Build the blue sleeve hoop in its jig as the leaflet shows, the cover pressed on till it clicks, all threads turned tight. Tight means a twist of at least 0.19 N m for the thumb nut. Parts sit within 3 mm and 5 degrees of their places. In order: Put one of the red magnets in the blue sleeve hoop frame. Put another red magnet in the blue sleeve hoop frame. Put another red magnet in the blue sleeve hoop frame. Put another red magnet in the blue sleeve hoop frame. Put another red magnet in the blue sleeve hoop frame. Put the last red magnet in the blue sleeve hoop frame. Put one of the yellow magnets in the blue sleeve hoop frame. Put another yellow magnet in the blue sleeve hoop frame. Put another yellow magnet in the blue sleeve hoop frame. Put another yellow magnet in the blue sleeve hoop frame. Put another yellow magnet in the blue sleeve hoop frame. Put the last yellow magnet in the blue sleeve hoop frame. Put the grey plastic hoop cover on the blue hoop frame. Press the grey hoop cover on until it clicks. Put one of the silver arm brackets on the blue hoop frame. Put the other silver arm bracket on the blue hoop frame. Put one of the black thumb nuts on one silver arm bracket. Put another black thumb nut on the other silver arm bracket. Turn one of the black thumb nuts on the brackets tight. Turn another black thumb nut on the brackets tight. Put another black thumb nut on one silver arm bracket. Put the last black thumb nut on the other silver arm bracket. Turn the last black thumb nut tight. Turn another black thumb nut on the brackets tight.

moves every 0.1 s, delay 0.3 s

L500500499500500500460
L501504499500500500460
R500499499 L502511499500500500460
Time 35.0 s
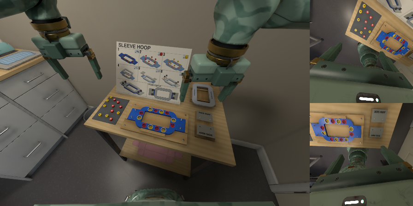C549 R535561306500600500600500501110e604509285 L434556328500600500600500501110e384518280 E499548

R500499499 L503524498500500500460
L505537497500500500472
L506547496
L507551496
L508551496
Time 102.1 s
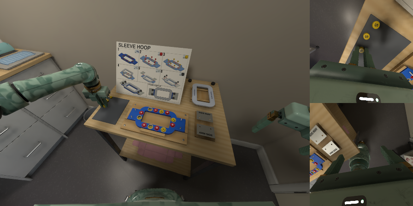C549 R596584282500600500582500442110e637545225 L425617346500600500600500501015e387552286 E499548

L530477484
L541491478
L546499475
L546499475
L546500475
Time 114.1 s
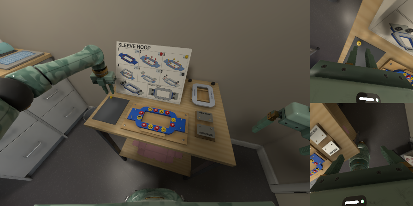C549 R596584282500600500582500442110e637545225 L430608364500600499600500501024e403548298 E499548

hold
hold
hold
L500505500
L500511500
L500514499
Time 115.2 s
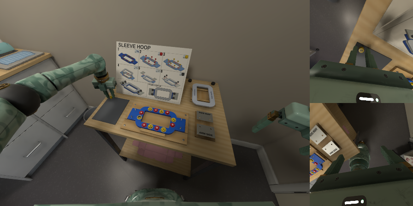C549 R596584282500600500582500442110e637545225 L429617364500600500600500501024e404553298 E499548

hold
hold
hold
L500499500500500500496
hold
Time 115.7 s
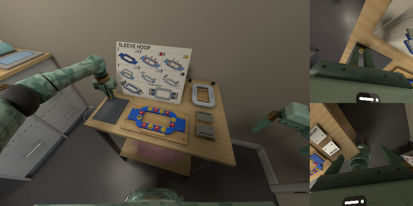C549 R596584282500600500582500442110e637545225 L429617364499600500600501501014e404553297 E499548

hold
L500492500
L501484499
L505473495
L512468489499500500500
L523476479
L534490471
L539498467
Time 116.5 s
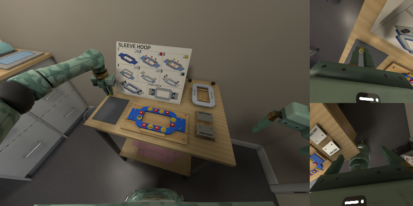C549 R596584282500600500582500442110e637545225 L430611364500600501600500501014e402550297 E499548

L541500466
L541500465
L541500465
L541500466
L540501467
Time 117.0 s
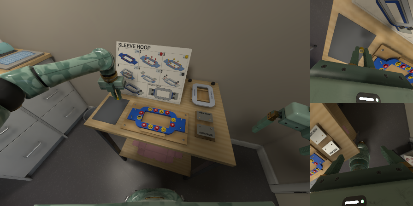C549 R596584282500600500582500442110e637545225 L449605348499600500600501501014e399546296 E499548

L540500467
L537501469
L530504475
L521507482
L510508491
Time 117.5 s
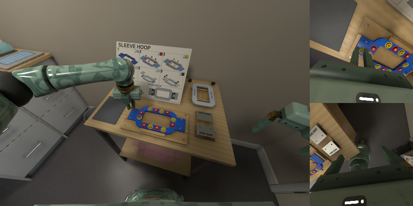C549 R596584282500600500582500442110e637545225 L470605331499600500600501501014e405544299 E499548

L503506497
hold
L500501500
L500500500
hold
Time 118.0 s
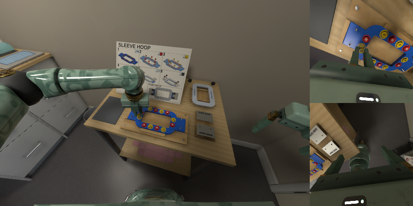C549 R596584282500600500582500442110e637545225 L478608325500600500600500501014e410545301 E499548

L500500500
L500505500
L500510500
L500510500
L500508500
L500505500
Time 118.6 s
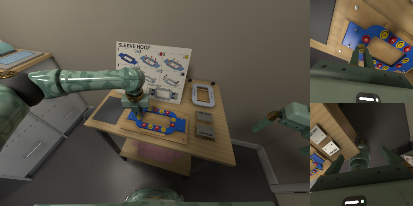C549 R596584282500600500582500442110e637545225 L478610325500600500600500501014e411546301 E499548

L500502500500500500510
L500500499500500500506
L500500499
hold
hold
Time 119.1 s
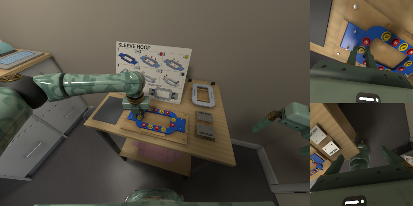C549 R596584282500600500582500442110e637545225 L478613325499600500600501501024e411549301 E499548

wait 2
R499501507500507500460 L500491499
R498504517500516500460 L500480499
R496507531500529500460 L499465500
R495509542500540500465 L497454499
R494510548500546500500 L489449494
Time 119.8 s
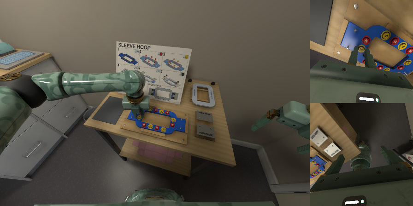C549 R596584285500600500577500436092e637544226 L478611325500600500600500501020e411548301 E499548

R493511551500549500500e491478547 L480451489
R492511552501549500500e487480546 L467463481e468477482
R493511553502549500500e484485545 L457477476e459489476
R493511553501550500500 L451490473e453498470
R493510553501550500500 L450496472e453502465
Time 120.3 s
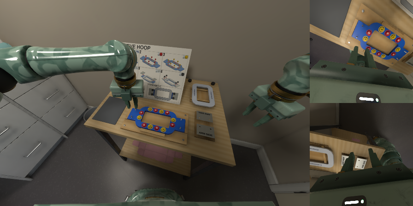C549 R593590308500600499512499401042e635535247 L472588322500600500600500501020e406533299 E499548

R493511552501550500500 L449500470
R493512552501550500500 L449500471
R493511553501550500500 L449500472
R493511552501549500500 L449501471
R493511552501549500500 L449501470
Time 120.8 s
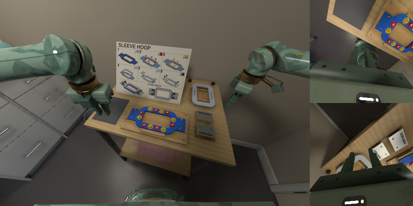C549 R590596336500600499429499430042e624531271 L447583307500600501600500501020e382530283 E499548

R493512549501547500500 L449500471
R495515538501536500500 L449500472
R497518525501524499500 L450501472
R499514512501512499500 L453500473
R500509504501504500500 L458500475
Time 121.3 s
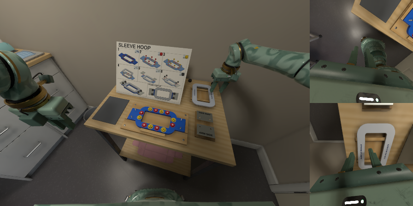C549 R587602362500600499400500509042e606536292 L420583293500600500600500501020e364535253 E499548

L468500482
L480500489
L490501495
hold
L499500499
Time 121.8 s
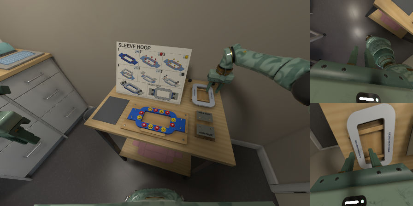C549 R587608367500600500403500525042e598541297 L400583281500600500600500501020e360541224 E499548

hold
R501500500
R504503498
R506507497
R506513497
R504516498
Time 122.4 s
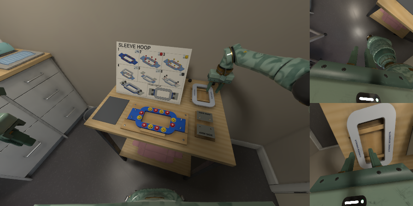C549 R587608367500600500403500524042e598541297 L398583280500600500600500501020e360541221 E499548

R502514499
R501511499
hold
hold
hold
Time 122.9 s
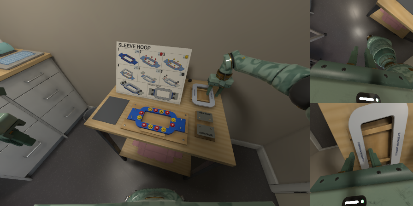C549 R589615366500600500403500524042e599544296 L398583280500600500600500501020e360541221 E499548

R500500500500500500460
R500500500500500500460
R500500499500500500473
hold
hold
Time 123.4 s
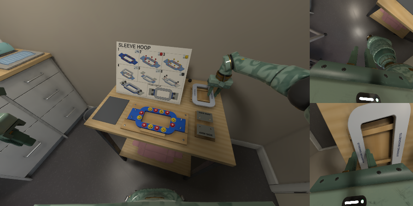C549 R589616366500600500403500524027e599545296 L398583280500600500600500501020e360541221 E499548

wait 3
R500491500
R500481499500499500500
R498469494500491500500
R495465487500480500500
R491475480500466500500
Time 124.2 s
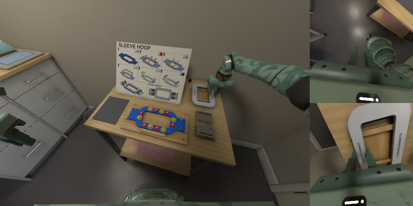C549 R589616366500600500403500525027e599545296 L398583280500600500600500501020e360541221 E499548

R488489473500455500500
R487498470500450500500
R487500469500449500500
R487500470500449501500
R485500470499450501500
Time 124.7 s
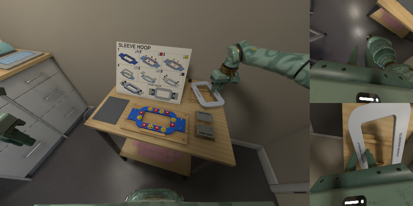C549 R586603358501600500402501479027e607536290 L398583280500600500600500501020e360541221 E499548

R474499472499455500500
R462500476500464500500
R451500484500478500500
R445499491e476496521
R444500495
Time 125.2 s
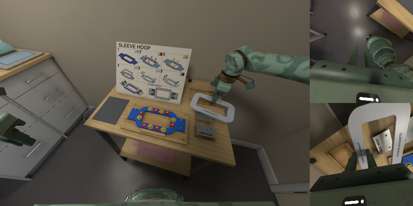C549 R576603343500600500456500410027e614533284 L398583280500600500600500501020e360541221 E499548

R444500495
R444500495
R444499496500499501500
R444499496
R445499495
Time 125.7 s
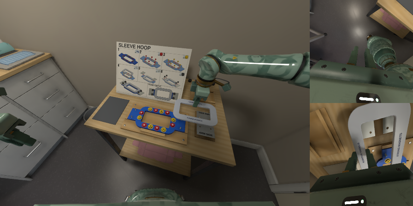C549 R548603338501600500474500403027e603532294 L398584280500600500600500501020e360541221 E499548

R445500495
R447500496
R455504497500500500500
R468508497
R484509498
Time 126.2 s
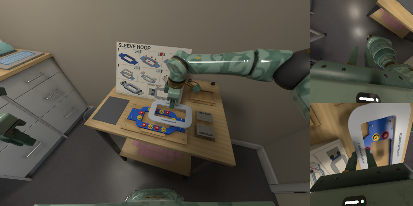C549 R519603336500600500475500403027e581533304 L398583280499600500600501501020e360541221 E499548

R495507499500500501500
hold
hold
hold
hold
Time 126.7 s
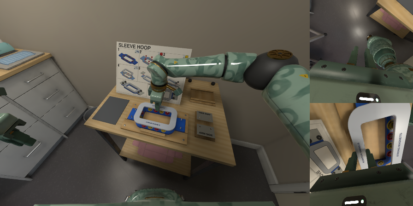C549 R504606336500600500474500403027e568536307 L398584280500600500600500501020e360541221 E499548

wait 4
R502504500
R502508501
R502509501
R502508501
R501507500
R500507499
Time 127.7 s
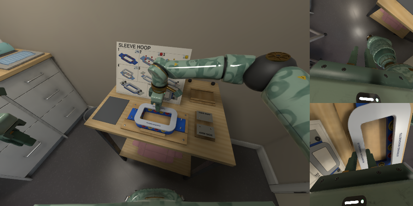C549 R505609336500600500474500403027e569538307 L398583280500600500600500501020e360541221 E499548

R500506499
R500505500
R500503500
R500502500500500500511
hold
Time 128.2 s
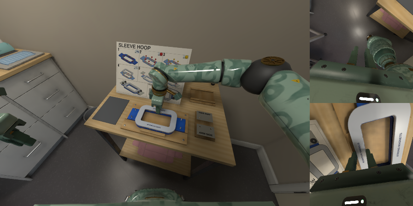C549 R505613336500600500475500403027e568540307 L398584280500600500600500501020e360541221 E499548

hold
hold
hold
hold
R500495499
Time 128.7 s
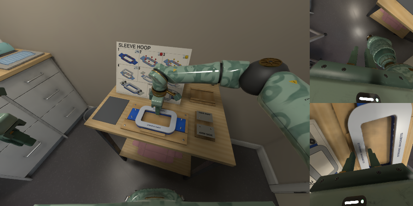C549 R505614336500600500475500403038e568541307 L398583280500600500600500501020e360541221 E499548

R500490498500500500540
R498486490500500500540
R496486481500500500539
R495491475
R495497474
R496501481
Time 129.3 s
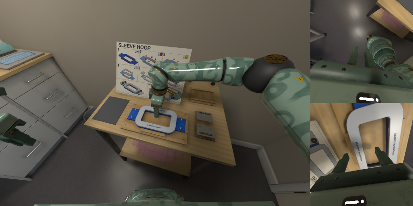C549 R504610333500600500475500403091e569539307 L398584280500600500600500501020e360541221 E499548

R498501489
R499501495
hold
R500500499
hold
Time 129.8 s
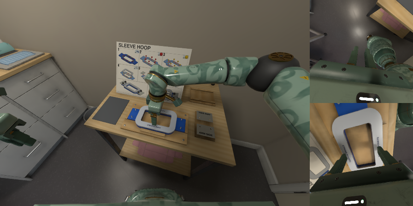C549 R502609324500600500474500403092e570537307 L398584280500600500600500501020e360541221 E499548

R500500499
R500504500
R499508500
R499509500
R500507499
R500506499
R500507499
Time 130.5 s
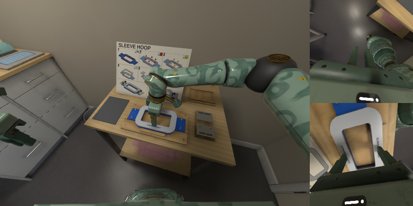C549 R502611324500600500474500403092e570539307 L398583280500600500600500501020e360541221 E499548

R500509499
R500511499
hold
hold
R500512499
R500513499
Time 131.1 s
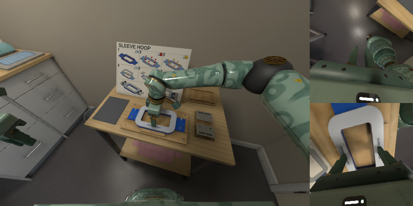C549 R502612324500600501474501403092e569540307 L398584281500600500600500501020e360541221 E499548

R501514499
R500515499
L500500501
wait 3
R500508499
R501499499499501500500
R507484497499506500500
R516471495500512500500
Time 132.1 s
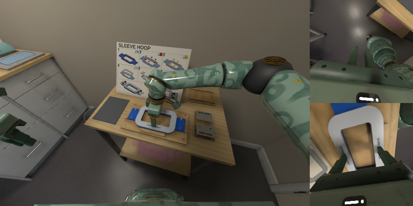C549 R502613324500600501474501403092e569540307 L398584280500600500600500501020e360541221 E499548

R531475492500523500500
R544490489500533500500
R550499488500538500500
R551500487499538500500
R551500487499539500500
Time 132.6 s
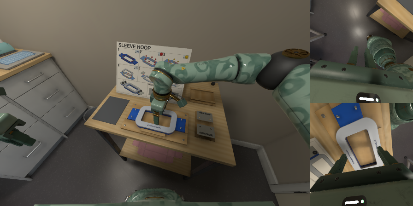C549 R509604322500600500457500410092e577535305 L398583280500600500600500501020e360541221 E499548

R550500487500538499500
R551501487500539499500
R550501487499538500500
R550500487499538500500
R547502488499535499500
